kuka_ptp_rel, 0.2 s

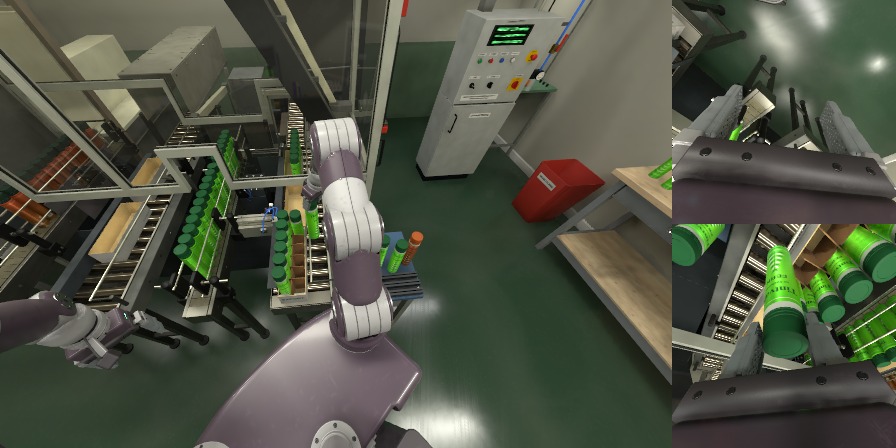R joints 33 37 13 92 24 27 -58, 494 -416 401, 29 3 -96, -9 100 1, 51. L joints 4 11 28 103 0 38 -4, 412 213 441, 0 0 -100, 0 100 0, 94. Torso joints 982. Base. Head -45 52. Camera -3 -55 1046, 43 -43 -79, -71 -71 0

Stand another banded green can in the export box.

R: PTP_REL {A1 -1.67, A2 -0.15, A3 0.34, A4 -0.34, A5 -1.20, A6 -0.42, A7 2.36}
R: GRIP(40.7)
L: PTP_REL {A1 0.03, A2 -0.07, A3 -0.49, A4 0.15, A5 0.01, A6 0.42, A7 -0.04}
SET_torso({t1 -2.7})
